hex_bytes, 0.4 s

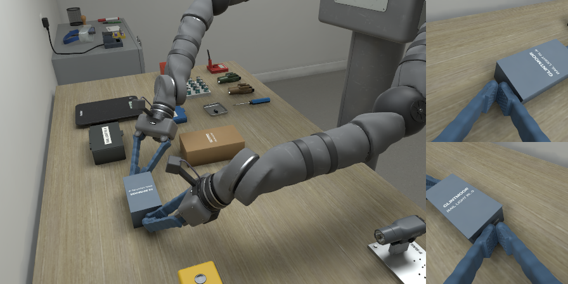R -203 516 701, -30 61 -74, -93 -1 38, 0. L -145 517 547, -77 60 22, 28 1 96, 0. Camera 539, -2 51 86, 100 4 0

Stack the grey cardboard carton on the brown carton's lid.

93F7F76E5800800800FFF9518266F7800800800FFE
